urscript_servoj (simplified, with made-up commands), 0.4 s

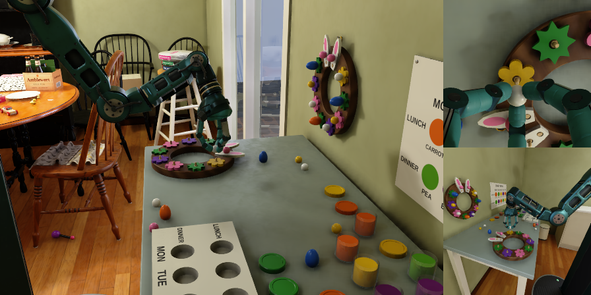R joints 14 23 96 -37 -98 -126, 490 -170 80, 0 0 -100, -17 99 0, 14, tips 0 -15 151, 13 7 151, -13 8 152. Torso joints 735. Base. Camera -44 -1158 521, 45 81 -37, 87 -50 -2
servoj([0.2454, 0.3943, 1.6681, -0.6373, -1.7043, -2.1945])
rq_move(231)
set_thumb([0.000, -0.015, 0.151])
set_index([0.013, 0.007, 0.151])
set_middle([-0.013, 0.008, 0.152])
set_torso([0.735])
set_base([0.000, 0.000, 0.0000])

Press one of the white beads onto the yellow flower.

servoj([0.2472, 0.3682, 1.6178, -0.6324, -1.6467, -2.1313])
rq_move(225)
set_thumb([0.000, 0.009, 0.136])
set_index([-0.018, -0.011, 0.126])
set_middle([0.019, -0.011, 0.126])
set_base([0.000, 0.000, 0.0004])
